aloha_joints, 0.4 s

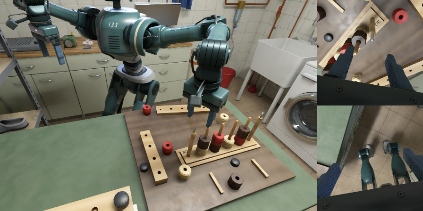R joints 115 10 -89 85 -66 97 -103, 416 21 268, 0 0 -100, 0 -100 0, 110. L joints 12 108 -14 78 -75 98 -22, 311 627 203, -11 1 -99, -11 -99 0, 56. Torso joints 378. Base. Camera 706 734 544, -66 -44 -61, -58 81 4
[0.212, 1.877, -0.249, 1.365, -1.314, 1.706, -0.383, 0.51, 2.005, 0.176, -1.560, 1.487, -1.150, 1.689, -1.803, 1.00, 0.378, 0.000, 0.000, 0.000]

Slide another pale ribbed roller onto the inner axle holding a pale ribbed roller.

[-0.281, 1.872, 0.064, 1.232, -1.237, 1.496, -0.413, 0.51, 2.005, 0.177, -1.560, 1.488, -1.150, 1.689, -1.803, 1.00, 0.378, 0.000, 0.000, 0.000]
